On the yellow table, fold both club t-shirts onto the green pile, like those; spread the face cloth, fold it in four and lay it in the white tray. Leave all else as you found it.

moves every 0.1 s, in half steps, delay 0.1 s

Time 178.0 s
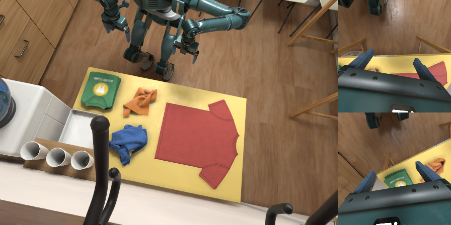C571 R446703425500600500589500455110e391664474 L534719407500600500589500455110e600679439

hold
R495500491498498501500
R482502477494496502500
R469504458489494504500
R458504441485492506500
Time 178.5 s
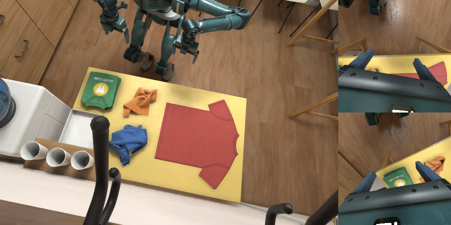C571 R442703420498600496590500457110e391664474 L534719407500600500589500455110e600679439

R455504434483488506500
R455504432483488506500
R452504431481490507500
R452502431481488507500
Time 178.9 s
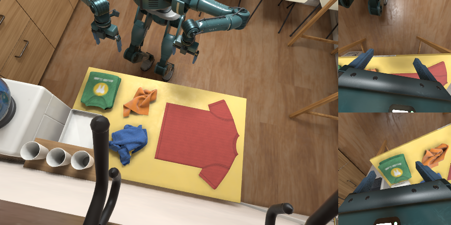C571 R433704407495599485593499464110e391665473 L534719407500600500589500455110e600679439

R452502431481488507500
R452502431481490507500
R458504441483490506500
R470502456487492505500
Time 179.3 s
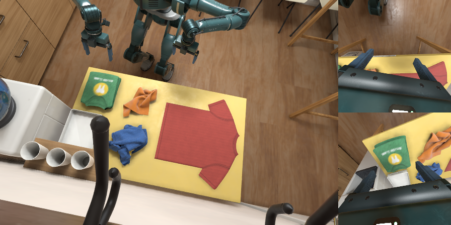C571 R423705392492596472596499472110e392667472 L534719407500600500589500455110e600679439

R483500472493496503500
R493500488
hold
hold
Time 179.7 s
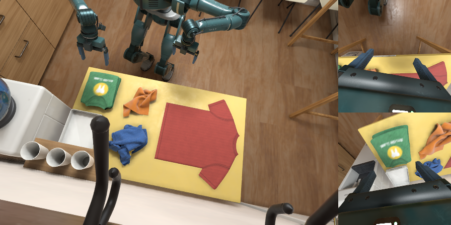C571 R420705387492594467597500475110e393669471 L534719407500600500589500455110e600679439

hold
B501502501
B503505502
B505508503
B507511504
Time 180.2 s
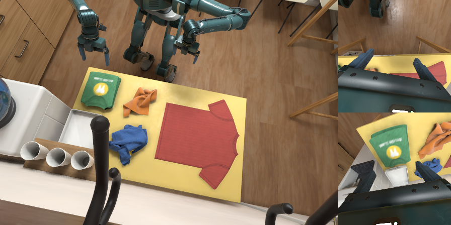C571 R421705385492594467597500475110e393669470 L535719406500600500589500455110e601679439

B509514505
B511518507
B513521508
B515523509
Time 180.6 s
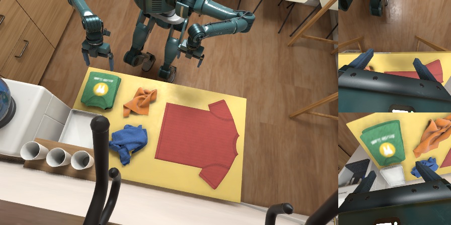C571 R429705376492594467597500477110e400669459 L542719398500600500590500457110e608679433

B516525510
B517527511
B518530511
B520532512
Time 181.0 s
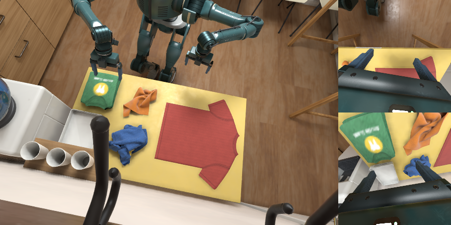C571 R441705362493594467598500480110e409669444 L554719388500600500592500460110e618679424

B521533513
B522535514
B522537514
B523538514
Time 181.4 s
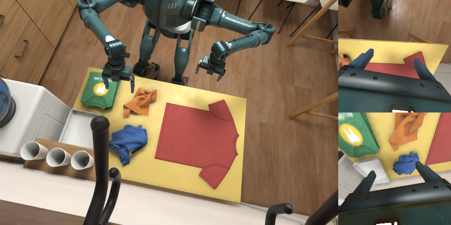C571 R458705344495594466599500485110e422669425 L569719375500600500593500464110e632679414

B523538514
B524538515
B524538515
B524539515
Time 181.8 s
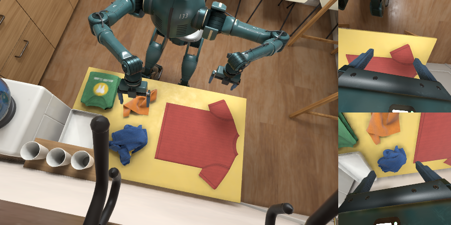C571 R474705328496594466599500489110e433669411 L584719364500600500595500468110e643679407

B524539515
B524538515
B523537514
B522536514
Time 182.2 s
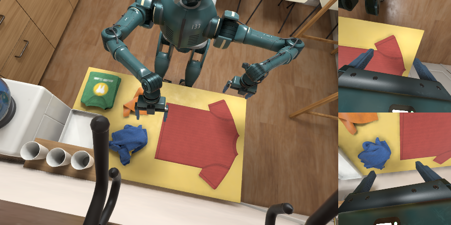C571 R496705309498594466600500494110e453669386 L604719350500600500596500472110e663679394

B522535514
B521534513
B519532512
B518529511
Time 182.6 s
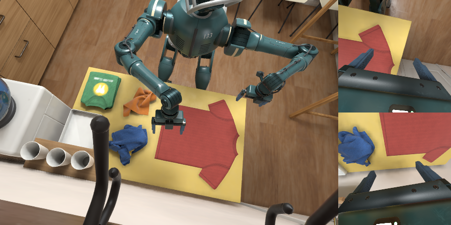C571 R514705294499594466600500498110e468669370 L620719340500600500597500476110e677679387

B517526510
B516525510
B514523509
B512519507
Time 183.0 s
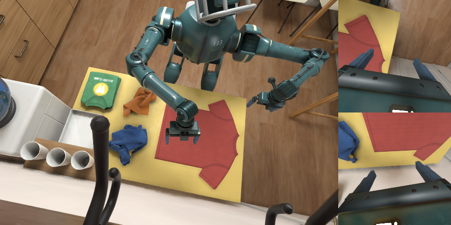C571 R528705284500594466600500501110e479669358 L633719332500600500598500479110e688679381

B510516506
B508513505
B506510504
B505507503
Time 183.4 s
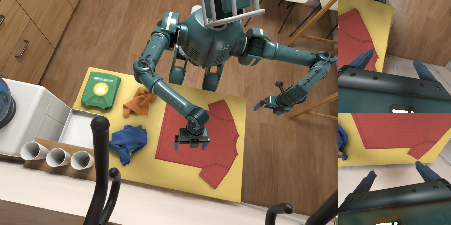C571 R534705279501594466600500502110e485669353 L639719329500600500598500481110e693679379

B503505502
hold
hold
hold
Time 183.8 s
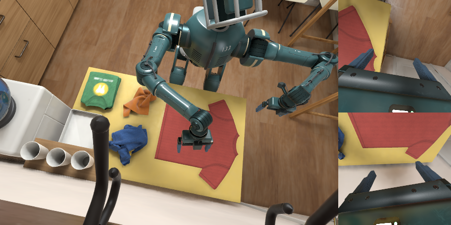C571 R536705278501594466600500503110e487669351 L641719328500600500598500481110e695679378

hold
hold
hold
R495506510502508499497 L493504505500506500497
R492512523503516497492 L486508509502514499493
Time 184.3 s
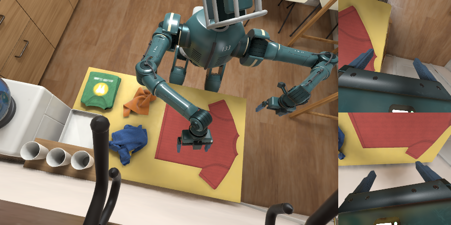C571 R536706279500594467600500500109e486669351 L640719328500600500598500479107e695679378

R488518535502524495500 L479510512501522497500
R486522542504530494495 L475512514501528497495
R485524544504532494500 L472514517503528497500
R485524544507532495496 L474514516503528497496
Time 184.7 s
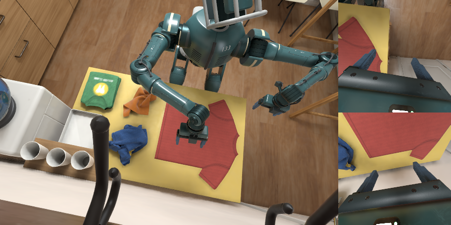C571 R533710287497595469598496479097e480670353 L635722331502600501592498461098e694676375

R484524547507532495500 L472514517501528497500
R486524546506532493494 L472514517501528497495
R484524547506534493500 L472514517501530497500
R484524547506534493495 L472516517504530499495
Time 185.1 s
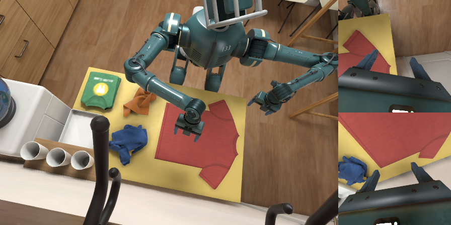C571 R530715296495596473591493458087e475671355 L629725335505600501583497444089e692674372

R486524546504532494500 L473516514504530499500
R486524546504532494495 L474514516501530497496
R486524546507532495500 L472514517501528497500
R486524546507532495495 L472514517503528497495
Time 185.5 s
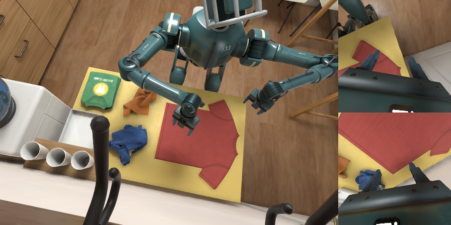C571 R527720306493597478577491437077e469673358 L623728338507600502568496427080e689670367

R486524546506534493500 L472514515503528497500
R484524549506534493495 L472514517501530497495
R486524548504532494500 L472514517502530499500
R487524546504532494495 L474514516502530499496
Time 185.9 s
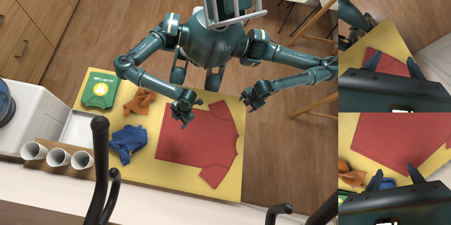C571 R523725317492598484558492419067e463675361 L617731342510599501550496413070e684666361

R487524544506532493500 L473514514503528497500
R486522546507532495495 L473514514503528497495
R486522546507532495500 L472516515501528497500
R487524546506532493495 L474514516501528497495
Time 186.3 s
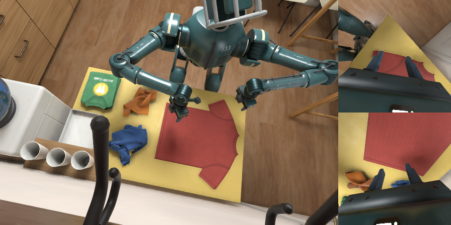C571 R520730327493599490536493407057e458678365 L611735345513599501530497405061e678663354

R486526548504534494500e473506525 L472514517501530497500
R486524548504534494495 L472514515504530499496
R487522546506532493500 L472516515504528499500
R487524544506532493495 L473514514501528497495
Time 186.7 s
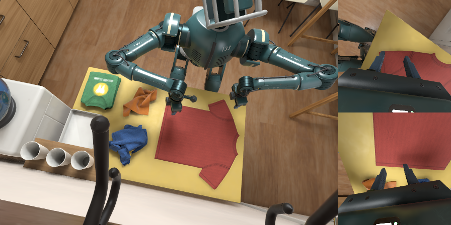C571 R517736337496600495511495401047e452680370 L605738349515599499507498400052e670661347

R487522544504532494500 L474514516501528497500e453488473
R487520544505530496500 L474514516503526497500
R490518536505524496500 L479512512501522497500
R494514524503518497500 L484508508500516500500
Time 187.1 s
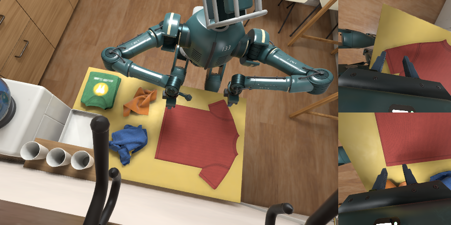C571 R514741348499600499486499401042e446684378 L599741352517598497485500401047e657659340

R496506512502510499500 L493504505500508500500
R500502504502502499497 L498500501502502499497
R501500502500500500497
R500500500500500500500
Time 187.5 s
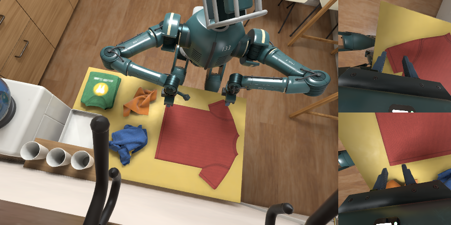C571 R514742349500600500481500402039e445684379 L598742353517598497481500402044e656659339

hold
hold
hold
R498510501 L500510500
R499520503500500500497 L498520501
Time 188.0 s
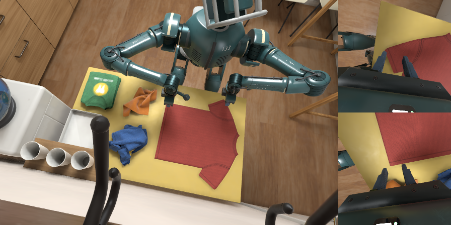C571 R514742349500600500481500402039e445685379 L598742353517598497481500402044e656659338

R497532503 L496530501
R497540503 L497538503
R497542503 L497542503
R498542505 L496540501
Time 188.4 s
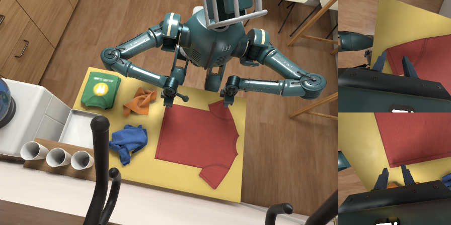C571 R513748350500600500481500402036e445688379 L597748353517598497481501402044e653663336

R499534503 L496532501
R499524503500500500497 L499522503
R498512501500500500497 L500512500
hold
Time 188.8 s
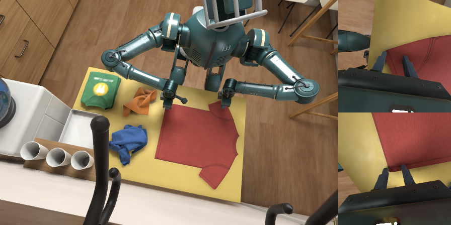C571 R513756351500600500481500402033e445692379 L597756354517598497481501402044e650667333

R500500500 L500500500
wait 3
R500502500 L500502500
R500504500 L500504500
L500504500
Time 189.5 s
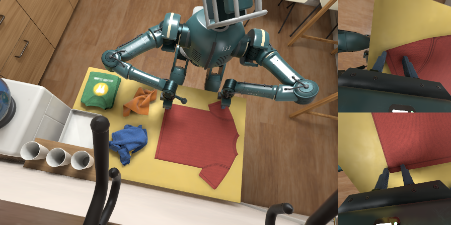C571 R513757351500600500481500402033e445692380 L597756354517598497481500402044e650668333

hold
hold
R500502500 L500502500
R500504500 L500504500
R500504500 L500504500
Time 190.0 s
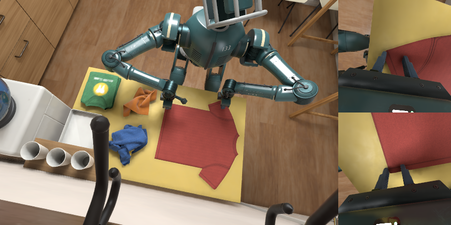C571 R513757351500600500481500402033e445692380 L597757354517598497481500402044e650668332

hold
hold
R500504500
hold
R500504500
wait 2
R499504498500500500495 L499502496500500500493
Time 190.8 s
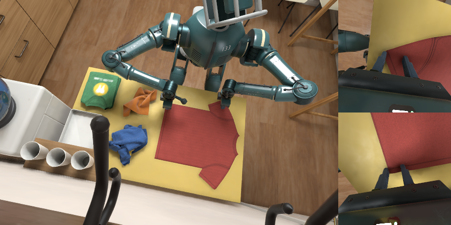C571 R513758351500600500481500402033e445692379 L597757354517598497481500402044e650668332

R500504496500500500490 L500502494500500500490e498494501
R500504496 L500502494500500500490
R499504496502500499494 L500502494500500500490
R499504496 L498502494
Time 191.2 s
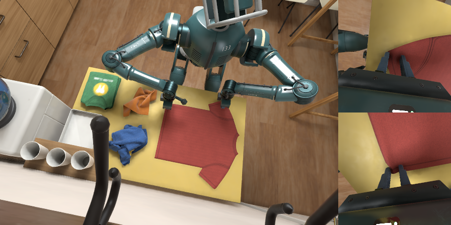C571 R513758350500600500481499402019e445692379 L596757352517598497481500402025e650667333

R499504496502500499494 L498502494500500500490
R498504494 L500502494
R499504496500500500497 L500502494500500500493
R498504494 L499504492
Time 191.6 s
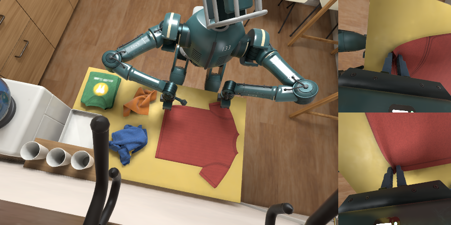C571 R513758349500600500481500402011e445692379 L596757352517598497481500402014e650667333

R498504494500500500495 L497504493500500500495
R498504494 L499502492
R499504496 L500504494
hold
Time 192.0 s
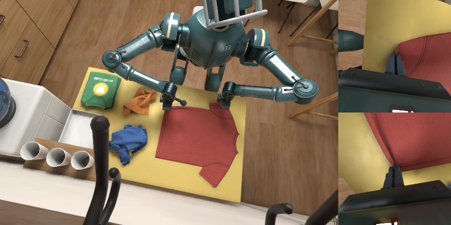C571 R512758348500600500481500402004e445692379 L596757350517598497481500402003e650667333

R499504498
hold
hold
R499500498504500499500 L499492496503500501500
R499496498508500499500 L500478494507500502500
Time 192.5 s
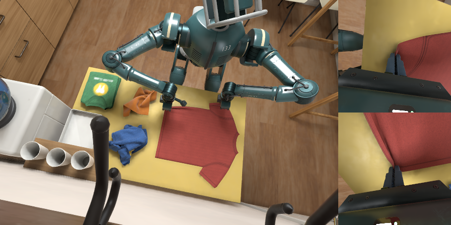C571 R512758348500600501481501402004e445692379 L596756350517599498481501402003e651667333

R499490496510500498500 L498464488511498500500
R499484492512500498500 L495456482513498499500
R498482490512500498500 L495456476513498501500
R498484488512500498500 L495460470513498501500
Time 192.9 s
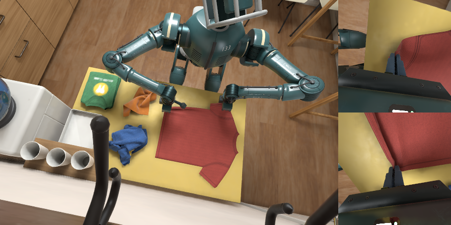C571 R512755346502600509481509402004e446691378 L595748347516598506482509402003e654665335

R497486486512500498500e509486486 L493464464513498501500
R496486484512500498500e509488486 L491468461511498502500e502490506
R498488484512500498500 L492472456511498500500e496494500
R496490484512500498500 L491476454511500500500e492500495
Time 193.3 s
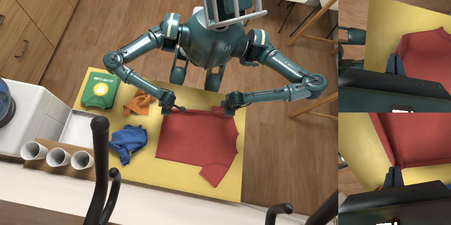C571 R512752343504598518481518403004e448689375 L594740338515598515484518403003e657663337

R495492482510500498500 L490482452511500500500
R497492482510500498500 L492486452511498500500
R497494482510500498500 L492490452511498500500
R497494482510500498500 L489492449511500500500
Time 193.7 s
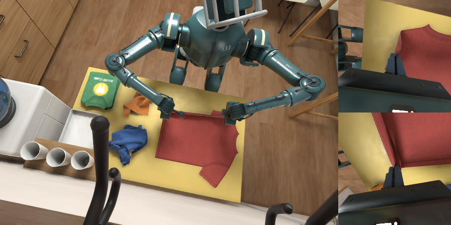C571 R511750339505597526482526405004e450689372 L592736328514596524484526405003e654664336

R497496482510500498500 L489496449511500500500
R495498481512500498500 L491502450511498500500
R497500482512500498500 L491506450510498503500e471512485
R495502482510500498500 L490508450510500503500e466512485
